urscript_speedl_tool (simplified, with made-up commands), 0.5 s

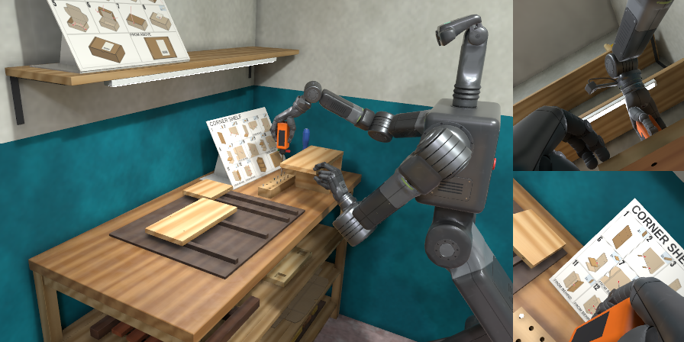R 121 468 1699, 0 100 0, -94 0 34, 36, tips 15 21 124, 21 72 125, 4 73 125, -12 70 122, -28 69 109. L 244 549 1533, -76 -2 65, -1 100 1, 21, tips 14 -28 122, 22 -63 124, 5 -65 124, -10 -42 58, -22 -41 54. Base. Camera 689, 1 34 94, 100 -3 0

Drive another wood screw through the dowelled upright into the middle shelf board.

right: speedl(in_tool([-0.002, 0.004, 0.047, -0.03, -0.02, 0.00]), a=5)
right: rq_move(198)
right: set_thumb([0.000, 0.000, 0.000])
right: set_index([0.000, 0.000, 0.000])
right: set_middle([0.000, 0.000, 0.000])
right: set_ring([0.000, 0.000, 0.000])
right: set_little([0.000, 0.000, 0.000])
left: speedl(in_tool([0.000, 0.000, 0.000, 0.00, 0.00, 0.00]), a=5)
left: rq_move(201)
left: set_thumb([0.000, 0.000, 0.000])
left: set_index([0.000, 0.000, 0.000])
left: set_middle([0.000, 0.000, 0.000])
left: set_ring([0.000, 0.000, 0.000])
left: set_little([0.000, 0.000, 0.000])
set_base([0.000, 0.000, 0.000])
